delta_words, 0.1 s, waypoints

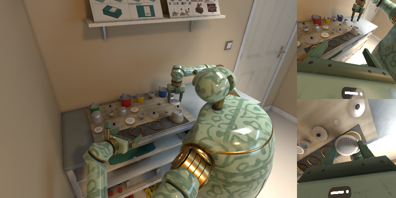R 179 623 970, -1 100 0, 99 1 12, 69. L -91 547 570, 41 32 85, 90 -2 -43, 110. Base. Camera 1637, 0 53 85, 100 0 0

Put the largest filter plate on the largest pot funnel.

R right 18 up 1 near 27 tipright 1 close 10 L right 0 tipright 1
